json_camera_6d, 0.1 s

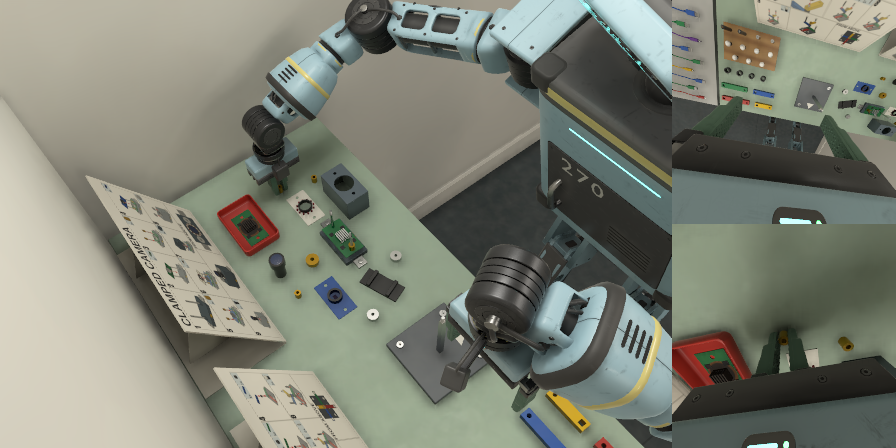R -133 -87 1511, 9 56 83, 81 -52 26, 13. L 194 182 825, 9 55 83, -58 -64 50, 110. Base. Camera 1208, -9 -55 -83
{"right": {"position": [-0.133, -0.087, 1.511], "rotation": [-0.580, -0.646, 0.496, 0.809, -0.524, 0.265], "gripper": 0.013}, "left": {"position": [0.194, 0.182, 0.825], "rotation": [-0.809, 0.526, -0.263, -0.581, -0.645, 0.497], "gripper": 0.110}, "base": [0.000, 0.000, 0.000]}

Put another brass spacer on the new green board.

{"right": {"position": [-0.134, -0.089, 1.508], "rotation": [-0.579, -0.647, 0.496, 0.810, -0.523, 0.264], "gripper": 0.000}, "left": {"position": [0.194, 0.182, 0.825], "rotation": [-0.808, 0.526, -0.263, -0.581, -0.645, 0.497], "gripper": 0.110}, "base": [0.000, 0.000, 0.000]}
